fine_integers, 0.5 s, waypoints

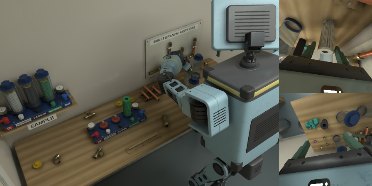R 402 -331 270, 0 1 -100, 0 100 1, 110. L 531 -156 109, 1 -58 -82, 100 0 1, 62. Base. Camera -504 876 1190, 64 -39 -67, -54 -84 -2
40208,-33149,26994,-39,-31384,-121,11000,53113,-15607,10861,18735,18588,-5826,6237,0,0,0

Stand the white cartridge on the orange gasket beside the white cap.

40234,-33152,27016,-31,-31364,-42,11000,53133,-15539,10858,18881,18567,-5828,3541,0,-9,0
